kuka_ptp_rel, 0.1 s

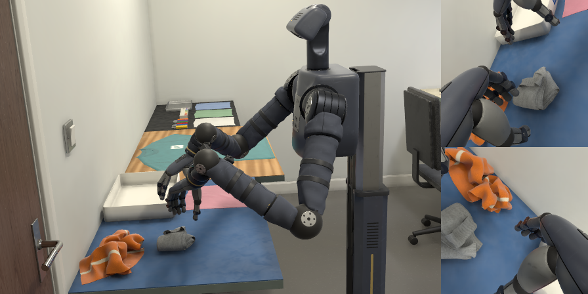R joints 46 7 -58 101 15 -94 51, 525 49 138, 0 0 -100, 98 18 0, 96, tips 15 -12 123, 21 106 124, 4 106 125, -12 106 121, -28 103 103. L joints 15 32 -3 115 60 -87 -25, 486 229 143, 5 -6 -100, -65 75 -8, 48, tips 15 -15 124, 21 -78 125, 4 -79 125, -13 -79 122, -27 -81 109. Torso joints 732. Base. Camera 372 1731 748, 0 -97 -26, -100 1 -6

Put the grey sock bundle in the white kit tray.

R: PTP_REL {A1 0.03, A2 -0.77, A3 -0.29, A4 -0.96, A5 -0.52, A6 0.21, A7 0.32}
L: PTP_REL {A1 -0.52, A2 0.10, A3 0.50, A4 0.54, A5 -0.43, A6 0.09, A7 0.79}
L: GRIP(48.7)
